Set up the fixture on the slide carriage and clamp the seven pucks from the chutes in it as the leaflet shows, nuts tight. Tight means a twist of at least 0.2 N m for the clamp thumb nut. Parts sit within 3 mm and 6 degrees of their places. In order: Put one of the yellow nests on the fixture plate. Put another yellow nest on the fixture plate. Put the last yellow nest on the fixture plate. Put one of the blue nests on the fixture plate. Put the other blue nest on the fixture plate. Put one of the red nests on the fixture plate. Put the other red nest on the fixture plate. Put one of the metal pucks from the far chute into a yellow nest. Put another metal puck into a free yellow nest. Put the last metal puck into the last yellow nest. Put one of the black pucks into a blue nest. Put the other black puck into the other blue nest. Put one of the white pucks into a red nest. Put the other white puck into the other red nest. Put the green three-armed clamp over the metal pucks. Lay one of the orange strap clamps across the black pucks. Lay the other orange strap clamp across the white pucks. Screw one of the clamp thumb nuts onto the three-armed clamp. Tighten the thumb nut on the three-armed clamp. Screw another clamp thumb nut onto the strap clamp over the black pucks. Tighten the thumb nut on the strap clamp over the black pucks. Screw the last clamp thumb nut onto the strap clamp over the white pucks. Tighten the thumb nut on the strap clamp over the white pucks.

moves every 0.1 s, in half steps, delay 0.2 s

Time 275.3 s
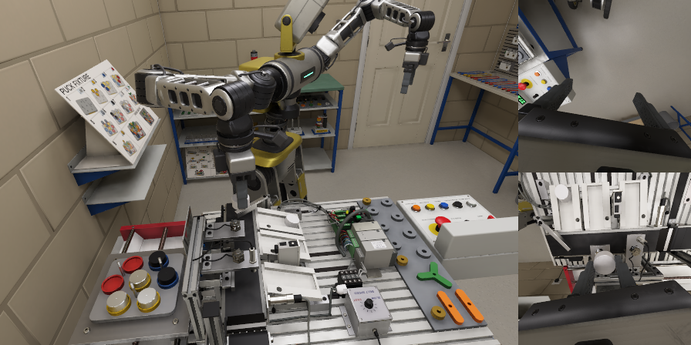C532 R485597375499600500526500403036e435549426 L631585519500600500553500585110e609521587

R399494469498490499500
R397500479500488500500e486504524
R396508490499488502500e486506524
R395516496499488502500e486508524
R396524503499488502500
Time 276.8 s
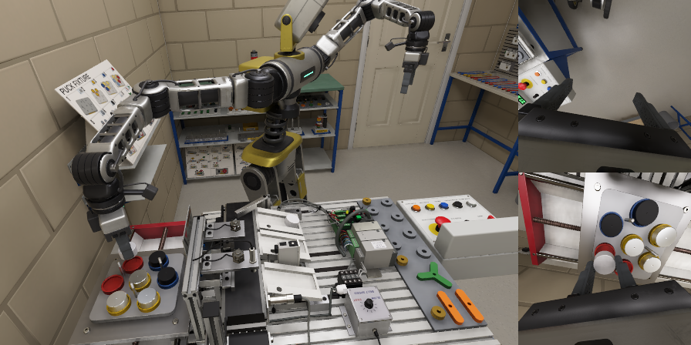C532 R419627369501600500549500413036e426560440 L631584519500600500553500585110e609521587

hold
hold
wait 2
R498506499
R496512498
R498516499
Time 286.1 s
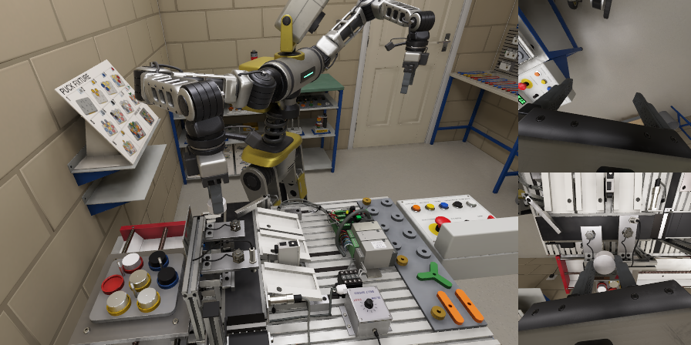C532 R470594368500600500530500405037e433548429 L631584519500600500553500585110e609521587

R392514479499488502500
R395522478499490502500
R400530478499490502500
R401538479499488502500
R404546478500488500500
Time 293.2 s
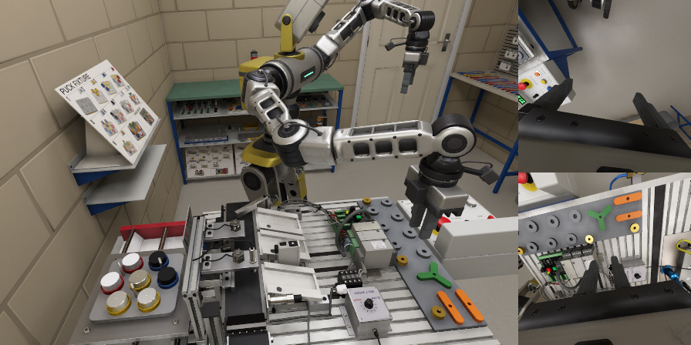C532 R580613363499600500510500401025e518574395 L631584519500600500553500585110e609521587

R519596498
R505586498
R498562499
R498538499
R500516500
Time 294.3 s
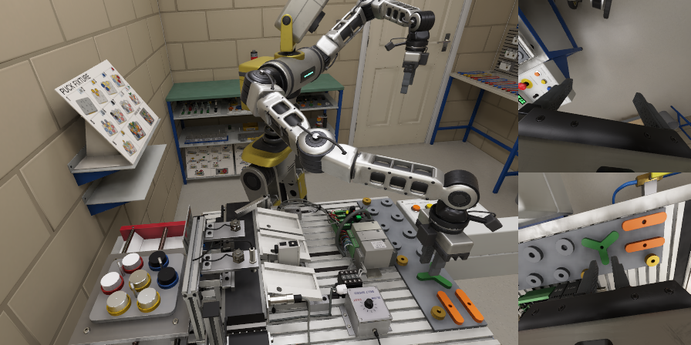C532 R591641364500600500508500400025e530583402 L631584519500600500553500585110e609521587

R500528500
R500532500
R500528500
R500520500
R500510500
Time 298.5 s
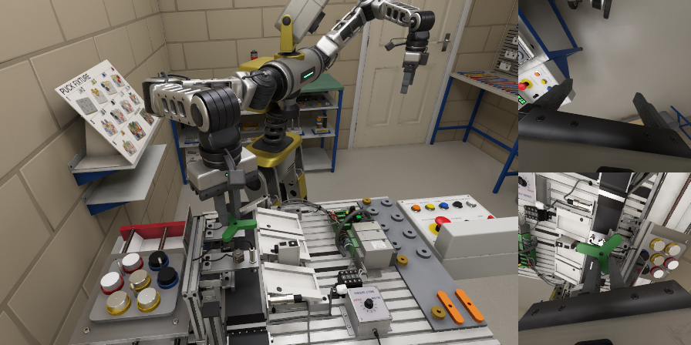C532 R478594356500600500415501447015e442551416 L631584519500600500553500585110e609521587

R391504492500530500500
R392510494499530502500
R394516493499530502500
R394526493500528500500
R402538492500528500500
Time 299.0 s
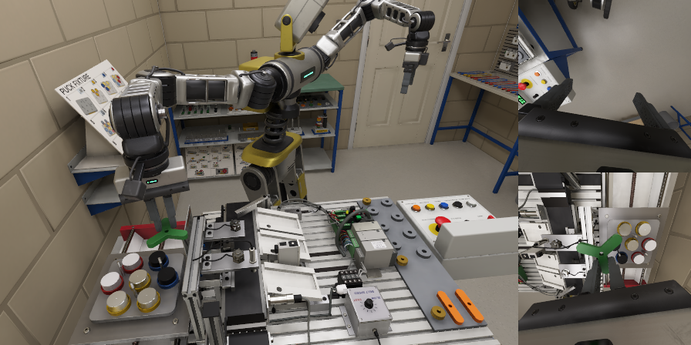C532 R448595354500600500404500473015e436549424 L631584519500600500553500585110e609521587

R425562495499522502500
R453584497499514502500
R477590498e496534498
R495582497
R501560498
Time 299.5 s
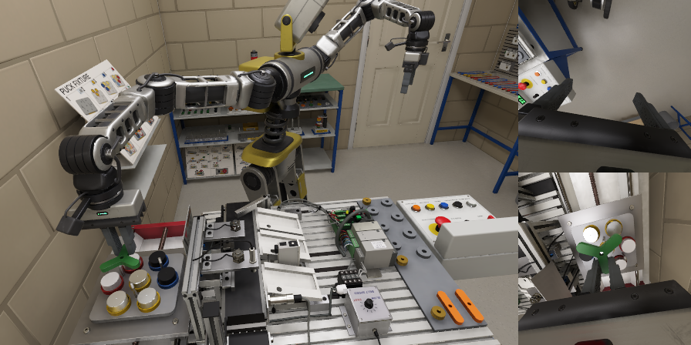C532 R428612353500600500400500492015e435553425 L631584519500600500553500585110e609521587

R502536501
R502516501
hold
R500500500
hold
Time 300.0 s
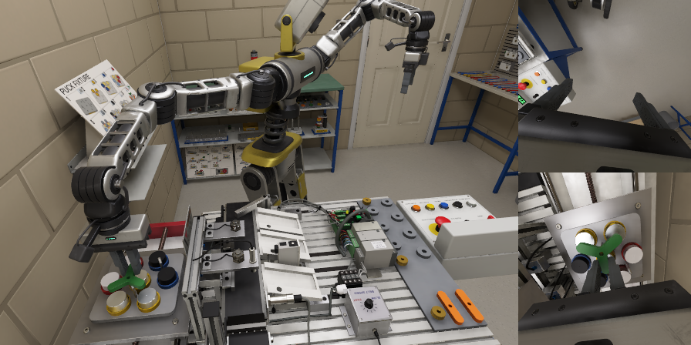C532 R428624353500600500400500492015e435558424 L631584519500600500553500585110e609521587

hold
R499504502500502500500
R501510503
R501514503500502500500
R500516500
R500520500
R500522500
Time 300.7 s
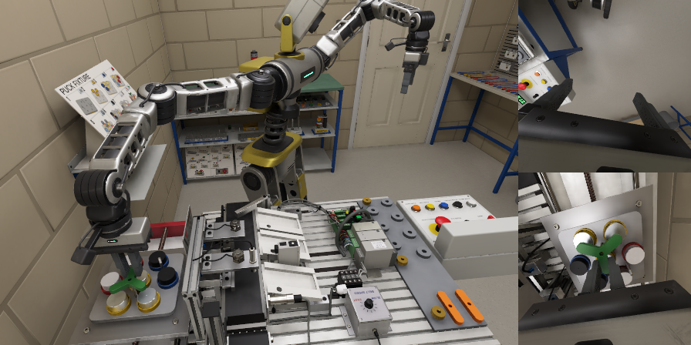C532 R428626353500600500400500493015e435558424 L631584519500600500553500585110e609521587

R500520500
R500516500
R500510500
hold
R500502500
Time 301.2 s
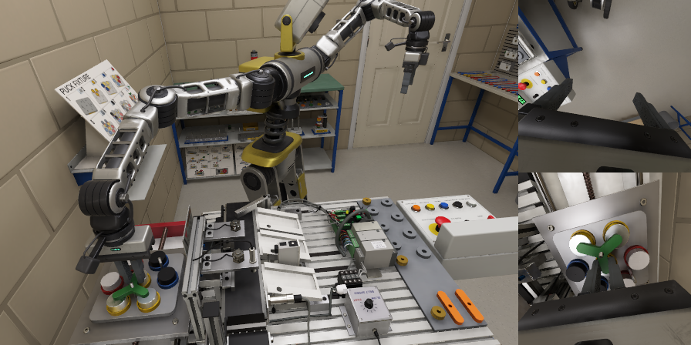C532 R428631353500600500400500493015e435560423 L631584519500600500553500585110e609521587

hold
R500502500500500500510
hold
hold
hold
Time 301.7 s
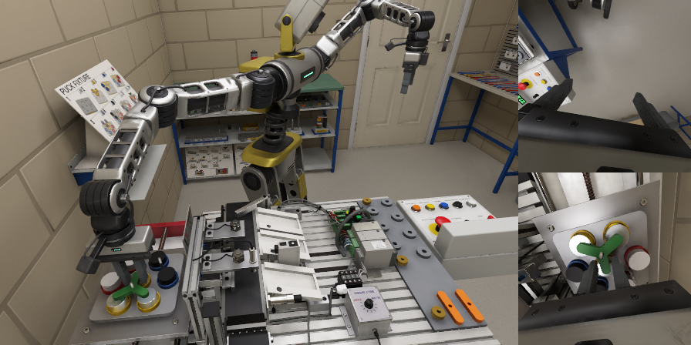C532 R428631353500600500400500493025e435560423 L631585519500600500553500585110e609521587

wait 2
R500490500
R500478500
R500458500500502500500
R500438500500508500500e496486509
R500424500500526500500e497482507
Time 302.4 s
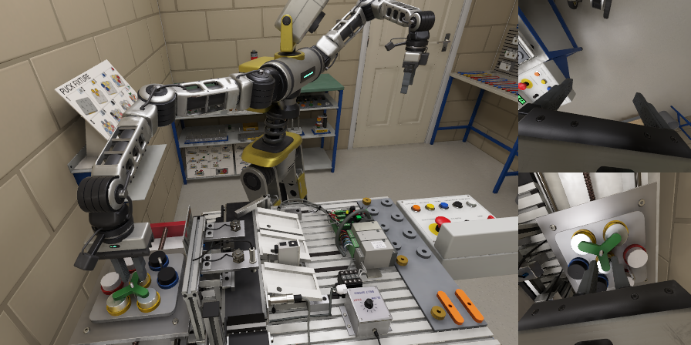C532 R428629353500600500400500494025e435559424 L631584519500600500553500585110e609521587

R500418500502544501500e502476505
R500418500502554501500
R500422500500556500500
R500430500500552500500
R500442500500544500500
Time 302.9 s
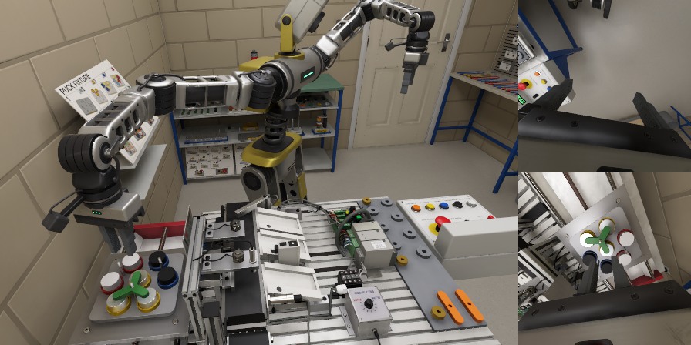C532 R428609353500600500403500523025e435553425 L631585519500600500553500585110e609521587

R500462500500532500500
R500478500501520498500
R500490500
hold
R500500500
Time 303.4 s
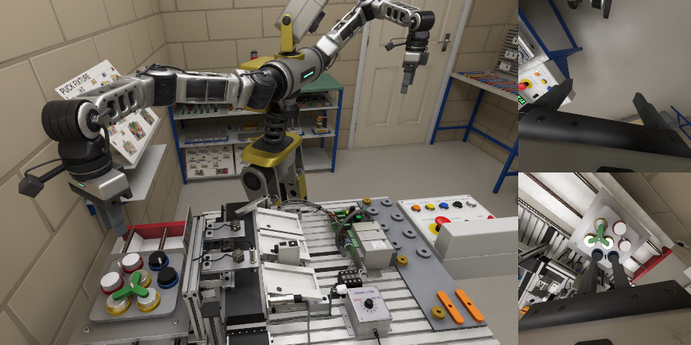C532 R428595353500600500417500556025e436548424 L631584519500600500553500585110e609521587

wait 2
B500500506
B500500518
B500500531
R503500499 B500500543
R503500499 L501500503 B500500553
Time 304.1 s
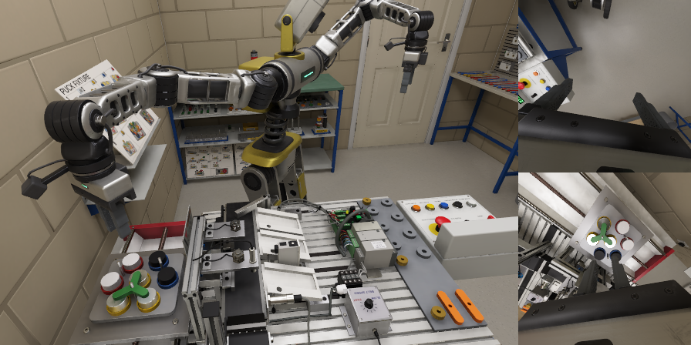C532 R431595351501600500416500554025e439548423 L631584521500600500551500586110e608521589

R503500499 B500500562
B500500569
R502498501 B500500573
B500500575
R500500500 B500500575
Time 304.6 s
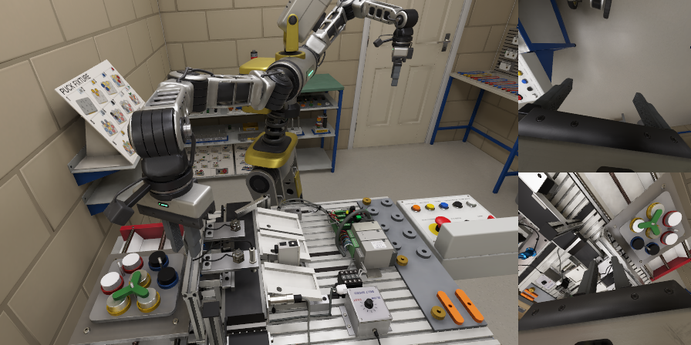C532 R469595337500600500406500535025e461548408 L628584546500600500532500595110e591521607

B500500572
B500500568
B500500561
B500500553
B500500542
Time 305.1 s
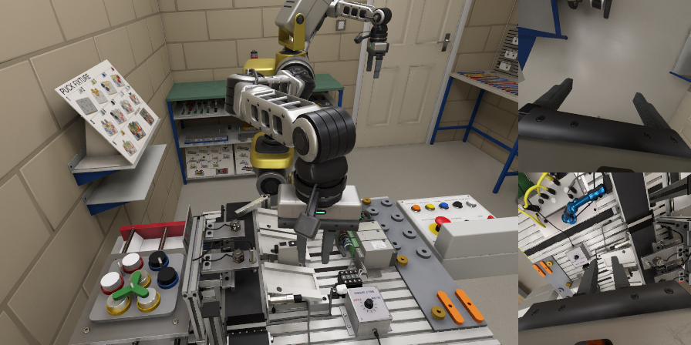C532 R517595332500600500401500510025e494548398 L618584574500600500507500600110e564521625

R498500499 B500500531
B500500518
R496500498 L501500498
hold
hold
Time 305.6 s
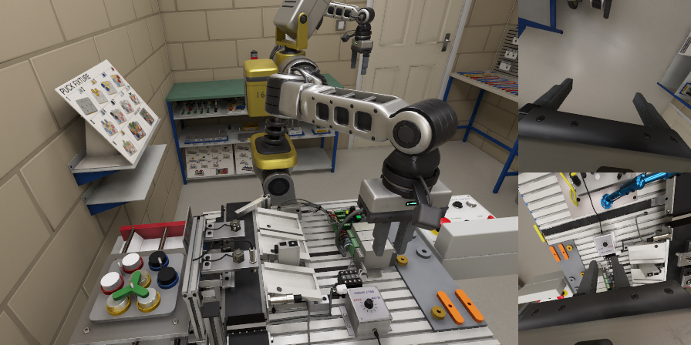C532 R549595335500600500400500493025e512548396 L607584591500600500490500599110e548521631

hold
L500500500
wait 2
R510508503
R522516504
R545532508
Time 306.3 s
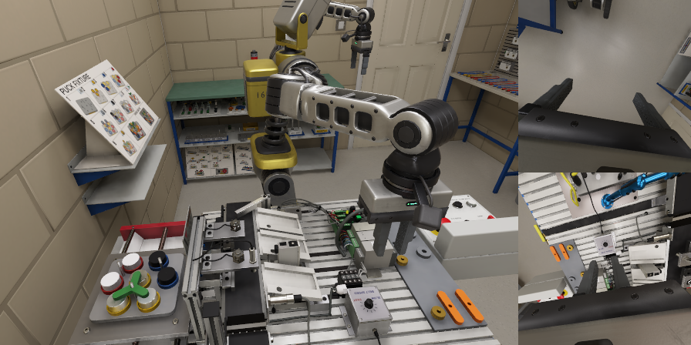C532 R548595335500600500400500493025e511548396 L607584590500600500490500599110e548521631

R565546512
R580556514
R586562515
R589564514
R591564515
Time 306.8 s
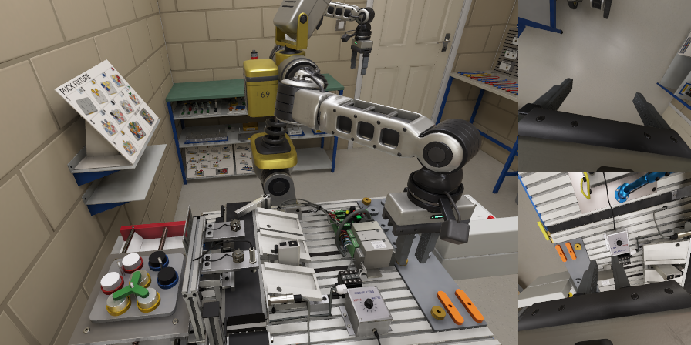C532 R562604337500600500400500493025e518551394 L607584590500600500490500600110e548521631

R591564515500498500500
R588564516
R588564516
R587564513498500499500
R576564512
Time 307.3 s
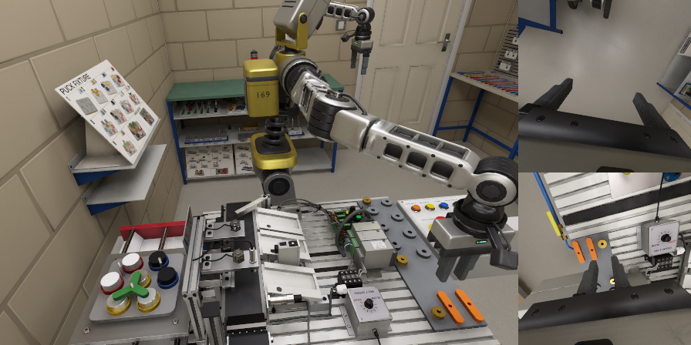C532 R584620341500600501400500492025e535560391 L607584590500600500490500600110e548521631

R557562510
R530550506
R511534501
R501516498
R500504500
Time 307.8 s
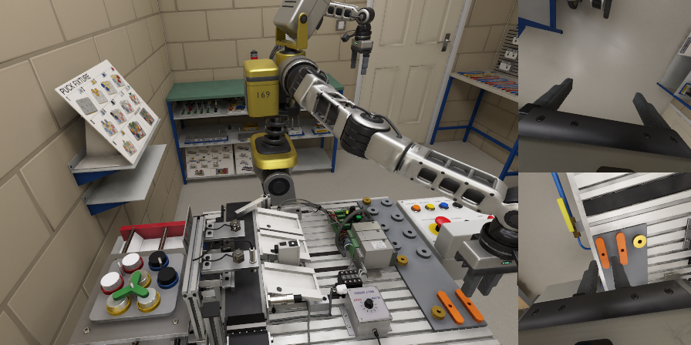C532 R604639345500600501400500492025e553571394 L608584590500600500490500600110e548521631

hold
hold
hold
R500510500
R502520501
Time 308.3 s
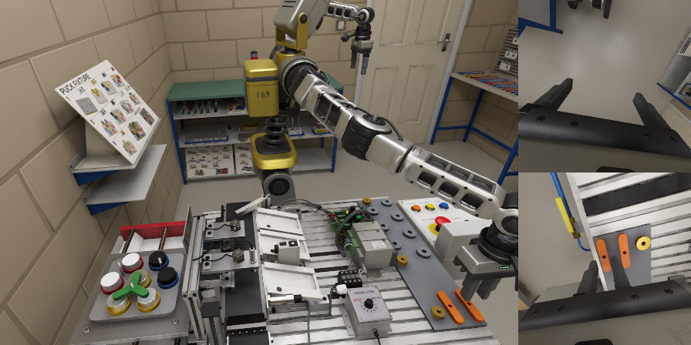C532 R604641345500600500400500492025e554572395 L607584590500600500490500599110e548521631

R504528502
R502530501
R500526500
R500520500
R501512498
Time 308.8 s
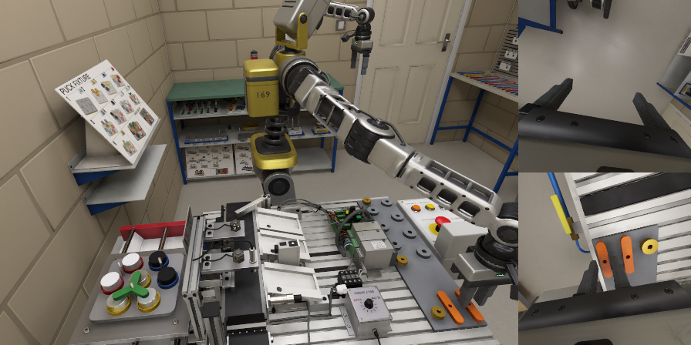C532 R605646345500600500400500492025e556574396 L608584590500600500490500600110e548521631

hold
hold
R500498500500500500484
hold
hold
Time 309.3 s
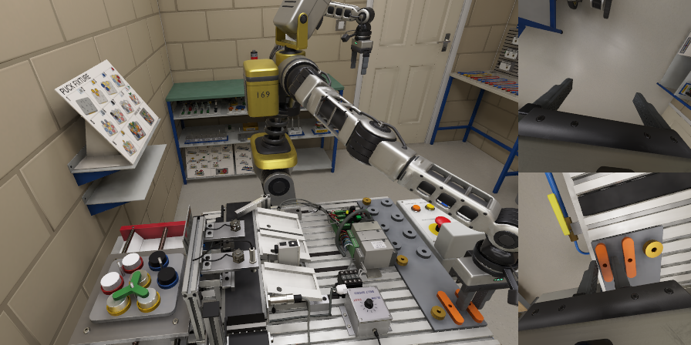C532 R605649345500600500400500492025e558576396 L607584590500600500490500600110e548521631

hold
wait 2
R500490500
R500476500
R500452500500496500500
R499432502500490500500
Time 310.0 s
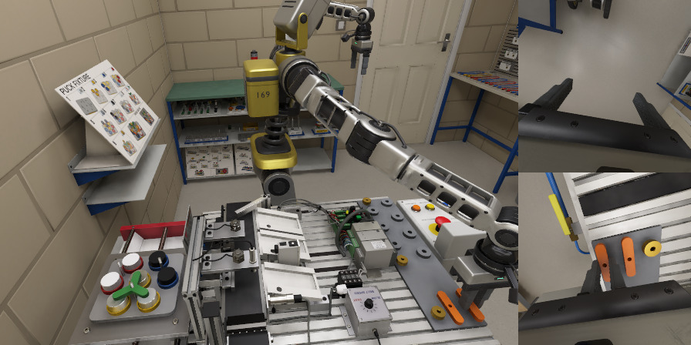C532 R605648344500600500400500492016e557576396 L608584590500600500490500600110e548521631

R499422502500472500500
R500418500500452500500
R500420500500442500500
R500422500500438500500
R500422500500438500500
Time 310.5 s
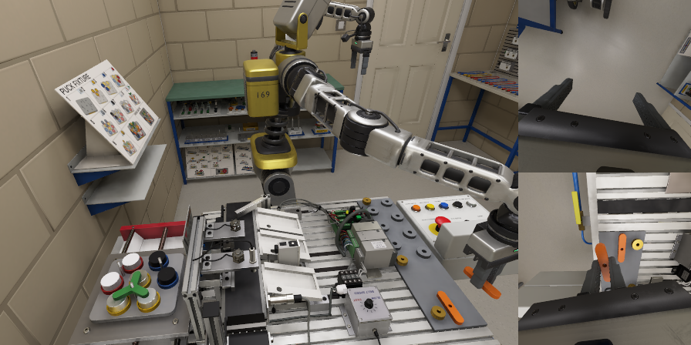C532 R605628345500600500406500466016e552569394 L607584590500600500490500599110e548521631

R502422501500438500500
R502424501499438502500
R500426500501440503500
R499434502502446501500
R501444503500454500500
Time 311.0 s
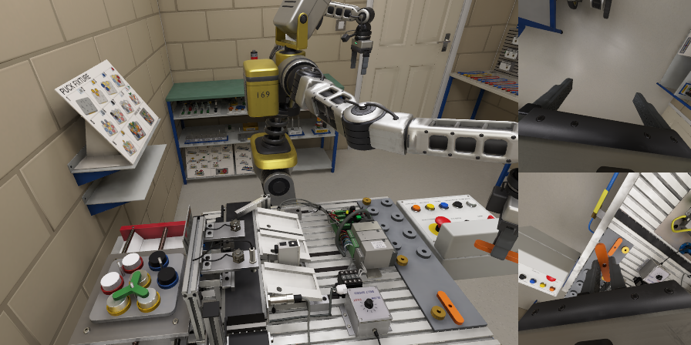C532 R605607345500600500441500419016e553565394 L607584590500600500490500600110e548521631

R500460500499468502500
R502476501500480500500
R500490500500490500500
hold
hold
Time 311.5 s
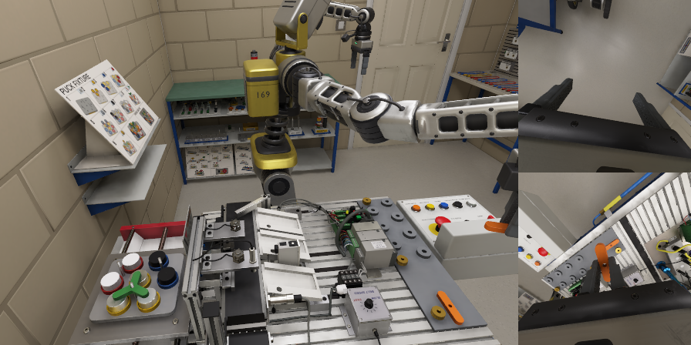C532 R605595345500600500470500405016e558561395 L608584590500600500490500600110e548521631

hold
B500500497
B500500488
R501500498 B500500475
R499500497 L501500498 B500500463
B500500452
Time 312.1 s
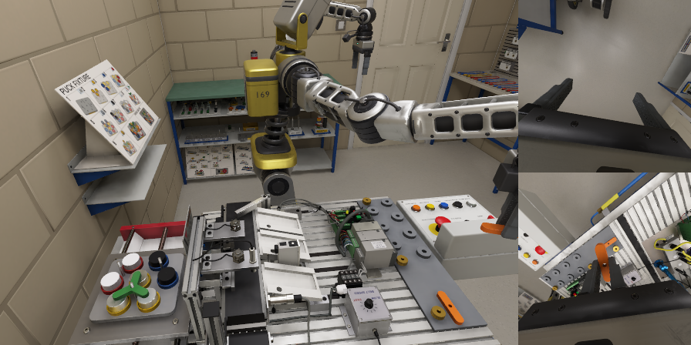C532 R602595344500600500469500405016e556561395 L609584589500600500491500600110e550521630

R496500498 B500500442
B500500434
L501500498 B500500429
R498500499 B500500426
B500500425
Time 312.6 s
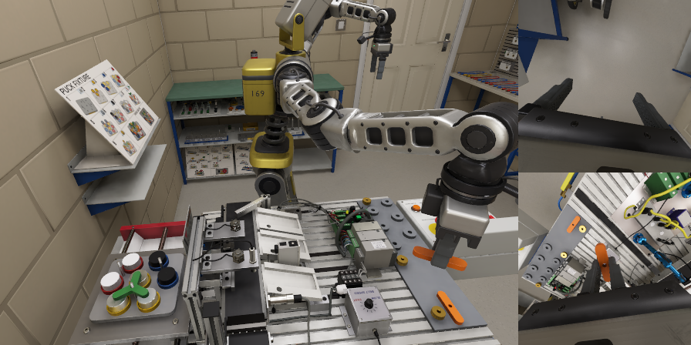C532 R566595330500600500451500413016e531561389 L620585569500600500511500599110e571521621

B500500426
B500500430
B500500436
R502500501 B500500444
L499500502 B500500453
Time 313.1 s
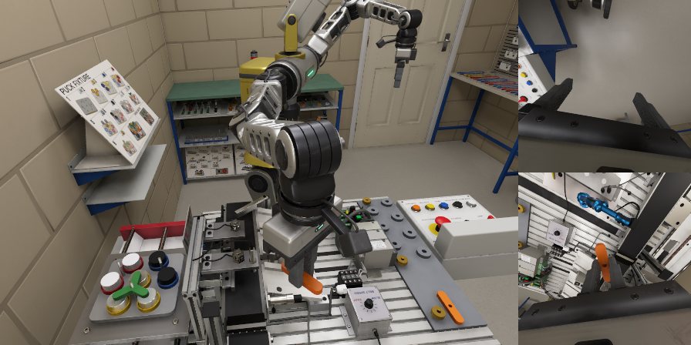C532 R506595323500600500427500432016e494561390 L630585535500600500540500592110e597521601

R502500501 B500500464
B500500477
R504498500 B500500490
L501500503
hold
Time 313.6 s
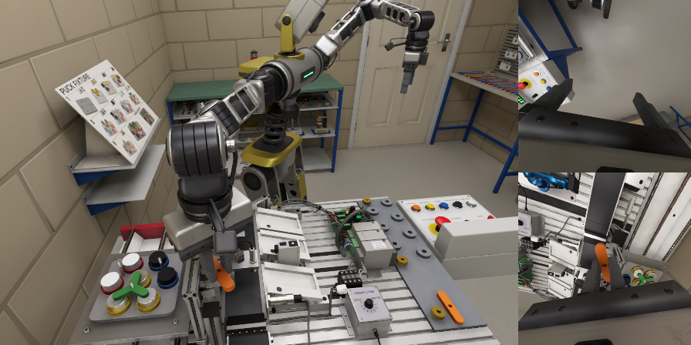C532 R479595326500600500418500443016e474561395 L631584519500600500553500585110e609521587

hold
hold
R493500505
R483500516
R466502530
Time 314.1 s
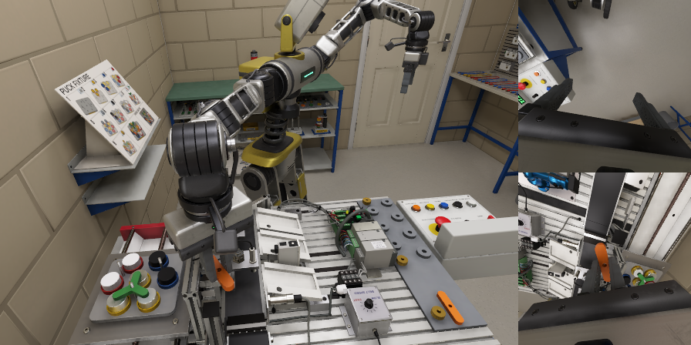C532 R479595326500600500418500443016e474561395 L631584519500600500553500585110e609521587

R450504545
R437504556
R430502566
R427504569
R425506568
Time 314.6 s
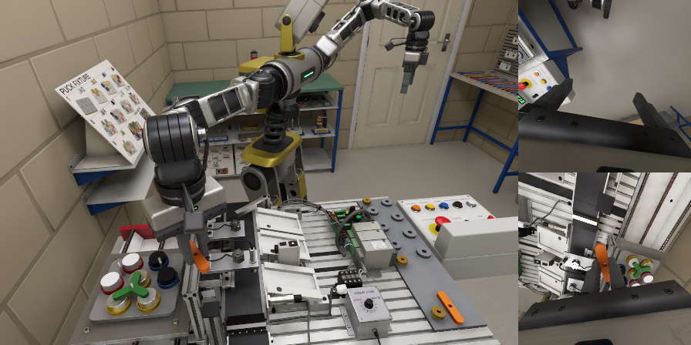C532 R469596336499600500418499443016e456562403 L631584519500600500553500585110e609521587

R425506568
R428510567
R432526563
R439546557500502500500
R456568541
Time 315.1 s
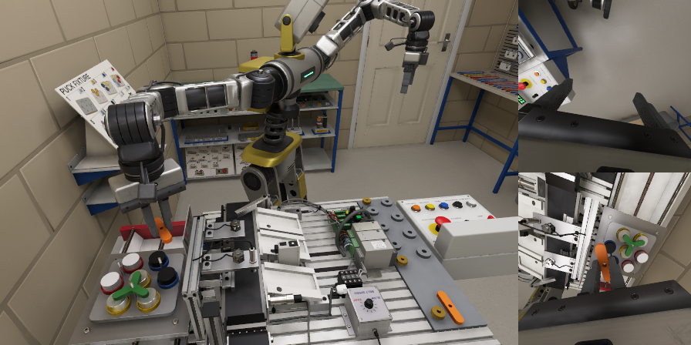C532 R447598356500600500418500443016e435558424 L631584519500600500553500585110e609521587

R473584525e483524532
R487582509e492528512
R495572502
R500550500
R502530501
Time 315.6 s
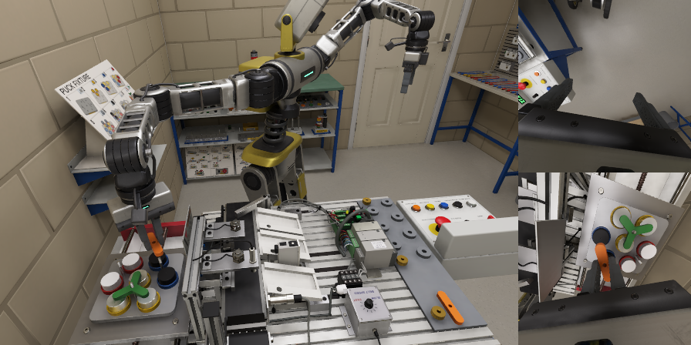C532 R438616364500600500417500444016e428562435 L631584519500600500553500585110e609521587

R502512501
hold
R498500499
hold
R500500500
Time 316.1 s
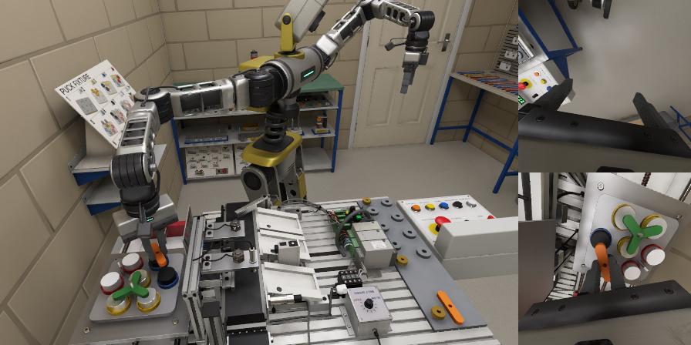C532 R438624364500600500418500443016e428564435 L631584519500600500553500585110e609521587

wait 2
R499506502
R501512503
R502514501
R501514498
R500518500
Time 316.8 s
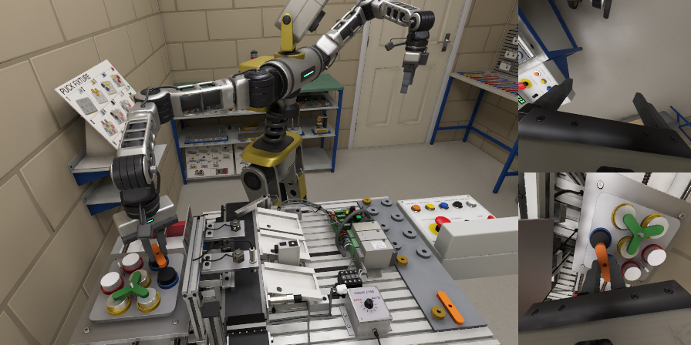C532 R438625364500600500418500443016e428564435 L631584519500600500553500585110e609521587

R499524502
R499522502
R499516502
R499508502
hold
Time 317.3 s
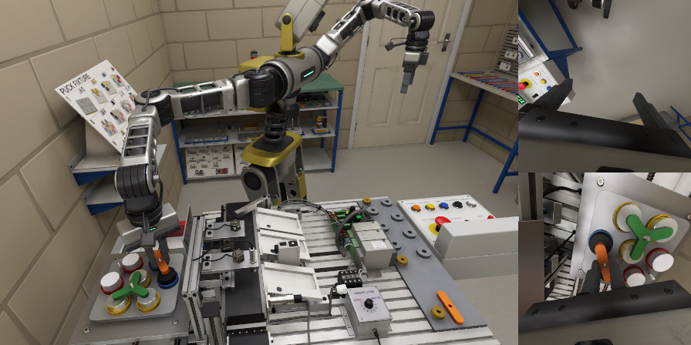C532 R438631364500600500418500443016e428565435 L631584519500600500553500585110e609521587

hold
R499504502501500498510
R499504502500500500509
R500502500500500500500
hold
hold
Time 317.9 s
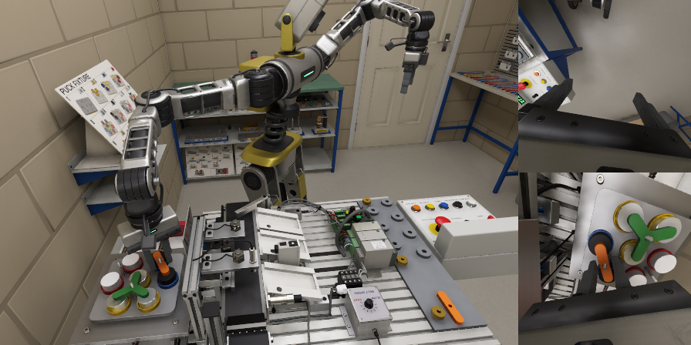C532 R438632364500600500418500443026e428565435 L631585519500600500553500585110e609521587

R500500500
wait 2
R500490500
R500476500e498500504
R499456502500504500500e497496505
R500438500500510500500e498486504 Le498496499
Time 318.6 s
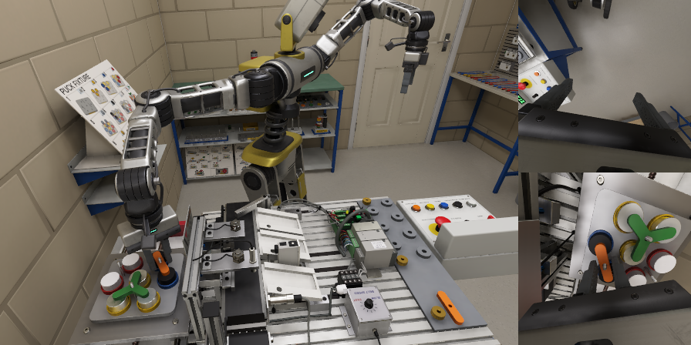C532 R438631364500600500418500443025e428565435 L631584519500600500553500585110e609521587

R500432500500528500500e500482500
R500432500500548500500
R498436499500558500500
R500442500502560501500
R500444500502560501500
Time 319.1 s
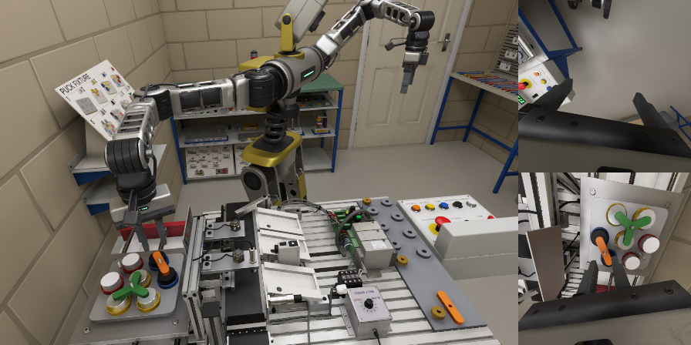C532 R438617364500600500410500457025e428561436 L631584519500600500553500585110e609520587

R500444500500558500500e504486497
R500450500500554500500e504484495
R500458500500546500500e504470500
R501472498500530500500e504472500
R500484500500518500500
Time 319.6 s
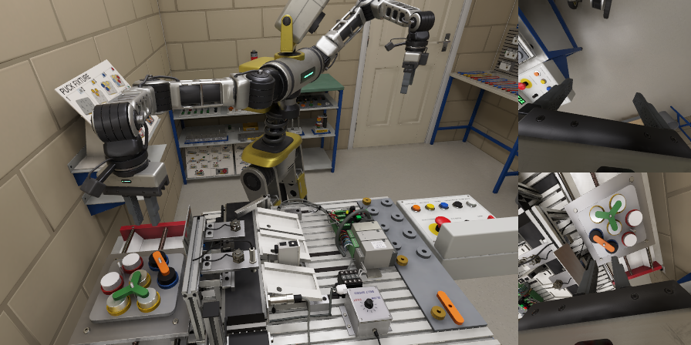C532 R438599364500600500401500516025e429556435 L631585519500600500553500585110e609521587

R500492500
R500498500501502498500
hold
R500500500500500500500
B500500501
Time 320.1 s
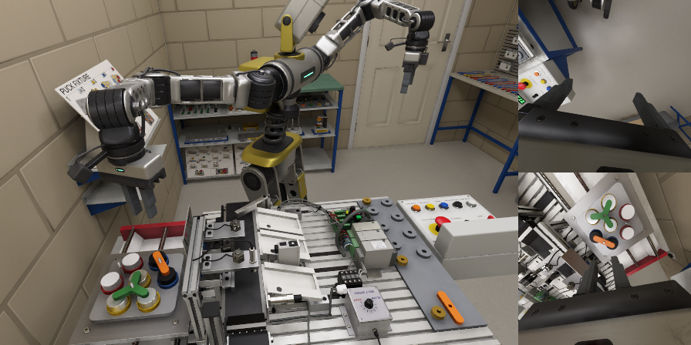C532 R438595364500600500405500532025e430552435 L631584519500600500553500585110e609521587

B500500509
B500500523
R503500499 B500500539
L501500503 B500500553
R503500499 B500500562
